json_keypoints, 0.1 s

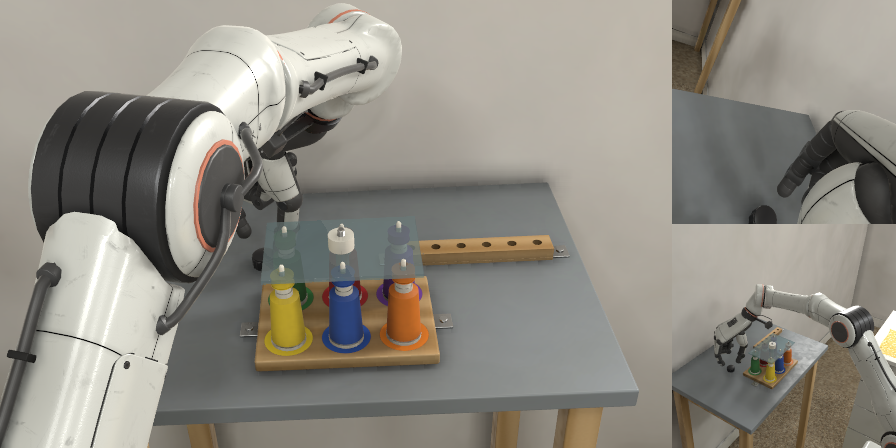R 762 -56 49, 0 0 -100, 57 82 0, 23, tips 21 35 177, 21 98 178, 9 62 105, -14 57 94, -31 55 85. Camera -87 -207 627, 83 6 -55, 4 -100 -5
{"arm": {"points": [762.0, -56.7, 169.4, 750.2, -74.2, 49.3, 774.6, -38.7, 49.5], "thumb": [21.3, 35.4, 176.9], "index": [21.4, 97.9, 178.2], "middle": [9.2, 61.7, 105.2], "ring": [-13.9, 56.8, 93.9], "little": [-30.6, 55.3, 84.9]}}

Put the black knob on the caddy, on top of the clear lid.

{"arm": {"points": [761.7, -56.9, 160.5, 750.1, -74.2, 40.4, 774.3, -38.9, 40.6], "thumb": [21.7, 35.8, 176.3], "index": [21.7, 98.0, 177.6], "middle": [8.8, 61.4, 105.4], "ring": [-14.0, 56.9, 94.0], "little": [-30.0, 55.3, 85.0]}}
